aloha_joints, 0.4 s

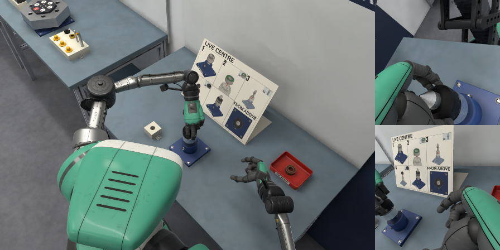R joints 54 60 -47 123 -95 41 -125, 458 -33 200, -21 79 -57, 97 25 -1, 43, tips 15 7 124, 15 86 125, 6 44 74, -10 40 66, -21 39 59. L joints 109 54 -106 82 133 -90 -102, 478 242 138, 2 0 -100, 60 80 1, 49, tips 16 -15 124, 24 -79 125, 6 -80 125, -10 -43 56, -22 -42 51. Torso joints 223. Base. Camera -60 -335 1170, 42 46 -78, 74 -68 0
[1.908, 0.941, -1.854, 1.438, 2.329, -1.563, -1.782, 0.52, 0.016, -0.015, 0.124, 0.024, -0.079, 0.125, 0.006, -0.080, 0.125, -0.010, -0.043, 0.056, -0.022, -0.042, 0.051, 0.935, 1.045, -0.826, 2.149, -1.658, 0.715, -2.189, 0.45, 0.015, 0.007, 0.124, 0.015, 0.086, 0.125, 0.006, 0.044, 0.074, -0.010, 0.040, 0.066, -0.021, 0.039, 0.059, 0.223, 0.000, 0.000, 0.000]

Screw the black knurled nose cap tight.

[1.911, 0.688, -1.906, 1.291, 2.178, -1.917, -2.440, 0.36, 0.017, -0.054, 0.112, 0.022, -0.060, 0.121, 0.005, -0.060, 0.119, -0.010, -0.044, 0.056, -0.021, -0.042, 0.051, 0.933, 1.042, -0.828, 2.147, -1.658, 0.713, -2.191, 0.45, 0.015, 0.007, 0.124, 0.015, 0.086, 0.125, 0.006, 0.044, 0.074, -0.010, 0.041, 0.065, -0.021, 0.039, 0.059, 0.224, 0.000, 0.000, 0.000]
